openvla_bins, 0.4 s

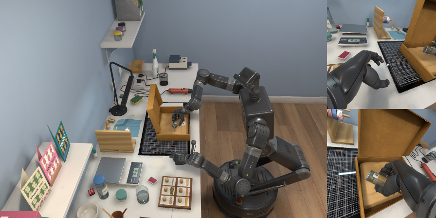R 98 98 1970, -11 87 48, -77 -38 52, 33, tips 16 22 124, 20 70 125, 4 70 125, -13 69 122, -28 68 110. L 104 299 1782, 8 11 99, 100 0 -8, 58, tips 15 -10 124, 24 -84 125, 6 -83 125, -10 -40 66, -21 -39 59. Base. Camera 1436, -5 -78 -63

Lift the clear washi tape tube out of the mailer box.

134 169 77 115 90 77 50 127 129 128 128 128 128 128 128 128 128 128 128 128 128 128 128 128 128 128 128 128 155 128 128 128 128 128 128 128 128 128 128 128 128 128 128 128 128 128 128
